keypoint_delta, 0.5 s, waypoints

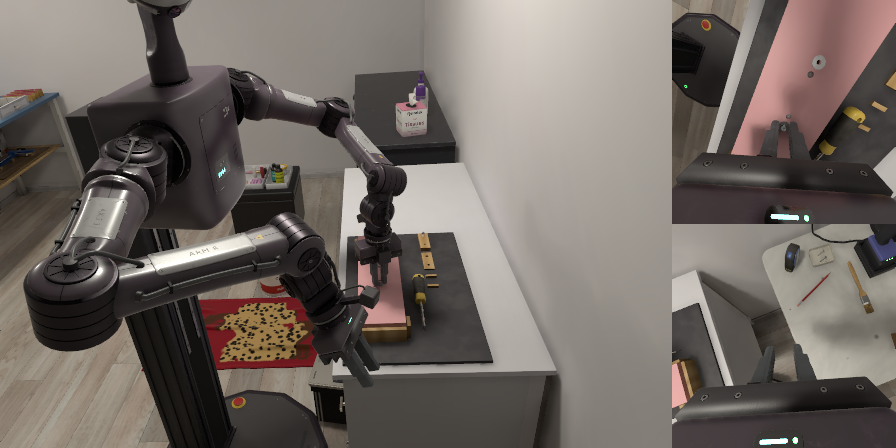R 8 640 609, 43 89 -15, -33 0 -94, 26. L 56 790 1069, 0 100 0, 95 0 31, 14. Base. Camera 863, -4 50 87, 100 7 0

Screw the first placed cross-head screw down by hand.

R500500500500500500500500500 L500500499494499501507499499 B500500500
